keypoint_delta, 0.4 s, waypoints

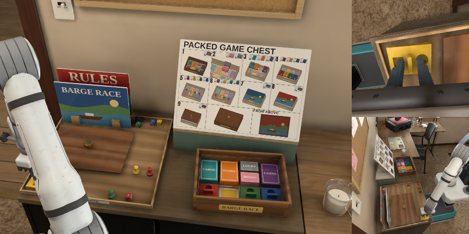R -447 969 874, -1 100 1, 22 -1 98, 23. Base. Camera 1007, 0 64 77, 100 0 0

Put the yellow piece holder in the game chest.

R500500500505500523495500478 B500500500
